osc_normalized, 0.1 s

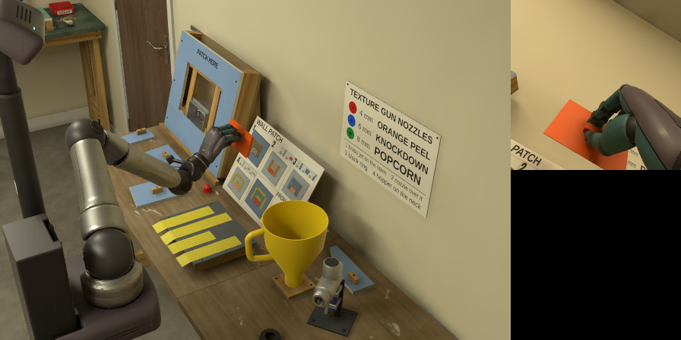R 600 408 359, 95 22 -20, 19 6 98, 6, tips 15 31 124, 20 53 126, 5 53 125, -13 51 122, -27 49 109. Base. Camera -226 -1155 1334, 43 73 -53, 87 -50 1

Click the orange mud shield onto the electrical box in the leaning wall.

[0.000, 0.000, 0.000, 0.000, 0.000, 0.000, 1.00, 0.000, 0.000, 0.000, 0.000, 0.000, 0.000, 0.000, 0.000, 0.000, 0.000, 0.000, 0.000, 0.000, 0.000, 0.000, 0.001, 0.165, -0.001]
